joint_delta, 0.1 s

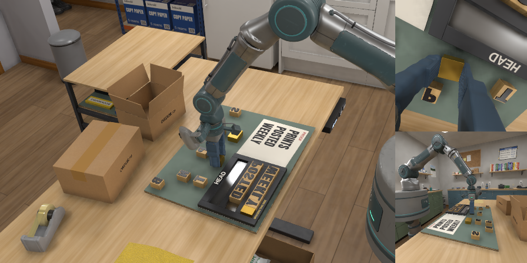R joints 14 57 88 0 34 -5, 625 -152 28, 1 0 -100, 15 99 0, 35. Torso joints 253. Base. Camera 362 856 982, 23 -75 -62, -97 -21 -10

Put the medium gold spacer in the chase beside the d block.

R500498499500503501494 B500500500
